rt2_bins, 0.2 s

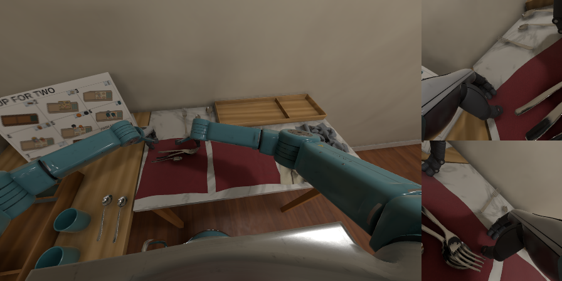R 544 -1 855, -1 0 -100, 100 0 -1, 26, tips 15 27 124, 21 68 125, 4 69 125. L 559 215 855, -1 0 -100, -100 0 1, 27, tips 15 -26 125, 21 -68 125, 4 -68 125. Base. Camera 126 -10 1402, 60 -8 -79, -13 -99 0

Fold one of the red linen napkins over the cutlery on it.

0 126 128 128 128 128 128 243 128 136 125 128 122 126 128 125 126 126 128 128 128 128 128 230 129 117 124 128 135 126 128 131 126 128 128 128
